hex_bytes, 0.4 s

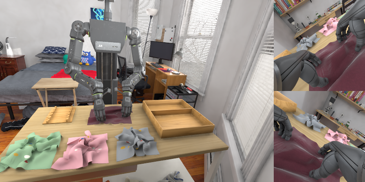R -168 485 743, 19 98 4, 25 -1 -97, 57, tips 13 6 105, 17 74 105, 4 78 105, -10 75 102, -24 76 91. L -54 485 796, -17 98 -6, -25 2 97, 44, tips 13 -11 104, 18 -67 105, 3 -68 105, -11 -68 102, -24 -70 92. Base. Camera 499, 3 37 93, 100 -8 0

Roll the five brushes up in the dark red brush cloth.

7FF8048038008008004117F07A37FC8007EF8038007EF80B8007EB8008007DE7F68008008008008008006AA800800800800800800800800800800800800800800800800800800
